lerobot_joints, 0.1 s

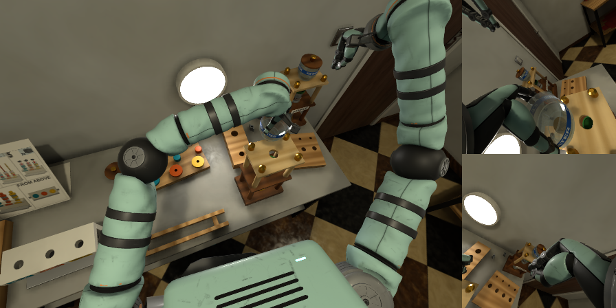R joints 105 62 -41 68 120 -134 79, 553 -300 618, 0 0 -100, 100 -8 0, 0, tips 12 36 102, 20 40 105, 4 41 105. L joints 116 19 -68 66 111 -84 59, 496 -166 467, 0 1 -100, -74 67 0, 81, tips 6 7 103, 19 -89 104, 2 -86 103. Torso joints 288. Base. Camera 120 49 965, 48 -12 -87, -11 -99 7
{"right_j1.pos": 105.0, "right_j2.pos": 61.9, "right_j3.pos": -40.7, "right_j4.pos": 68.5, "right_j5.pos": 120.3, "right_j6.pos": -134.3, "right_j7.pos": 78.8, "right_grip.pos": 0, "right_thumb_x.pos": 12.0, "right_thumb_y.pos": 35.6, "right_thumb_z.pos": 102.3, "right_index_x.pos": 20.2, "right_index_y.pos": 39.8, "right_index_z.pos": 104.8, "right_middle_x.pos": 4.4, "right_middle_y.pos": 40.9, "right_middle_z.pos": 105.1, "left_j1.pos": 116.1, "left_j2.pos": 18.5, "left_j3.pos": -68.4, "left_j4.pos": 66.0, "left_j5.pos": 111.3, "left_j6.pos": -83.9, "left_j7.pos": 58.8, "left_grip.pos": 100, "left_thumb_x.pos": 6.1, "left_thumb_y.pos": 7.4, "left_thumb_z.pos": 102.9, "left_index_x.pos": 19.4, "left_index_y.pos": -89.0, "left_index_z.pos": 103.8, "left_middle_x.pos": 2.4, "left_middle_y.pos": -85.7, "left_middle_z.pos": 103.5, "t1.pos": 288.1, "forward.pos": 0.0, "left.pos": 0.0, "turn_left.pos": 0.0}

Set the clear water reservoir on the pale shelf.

{"right_j1.pos": 105.4, "right_j2.pos": 61.7, "right_j3.pos": -40.8, "right_j4.pos": 68.1, "right_j5.pos": 120.3, "right_j6.pos": -134.5, "right_j7.pos": 78.8, "right_grip.pos": 0, "right_thumb_x.pos": 11.3, "right_thumb_y.pos": 36.0, "right_thumb_z.pos": 102.1, "right_index_x.pos": 20.2, "right_index_y.pos": 39.4, "right_index_z.pos": 105.2, "right_middle_x.pos": 4.4, "right_middle_y.pos": 40.2, "right_middle_z.pos": 104.8, "left_j1.pos": 117.6, "left_j2.pos": 16.4, "left_j3.pos": -69.7, "left_j4.pos": 67.5, "left_j5.pos": 111.5, "left_j6.pos": -81.3, "left_j7.pos": 59.2, "left_grip.pos": 83, "left_thumb_x.pos": 5.5, "left_thumb_y.pos": -4.2, "left_thumb_z.pos": 104.4, "left_index_x.pos": 18.9, "left_index_y.pos": -80.0, "left_index_z.pos": 106.3, "left_middle_x.pos": 2.5, "left_middle_y.pos": -74.8, "left_middle_z.pos": 103.6, "t1.pos": 286.7, "forward.pos": -0.1, "left.pos": 0.2, "turn_left.pos": 0.0}
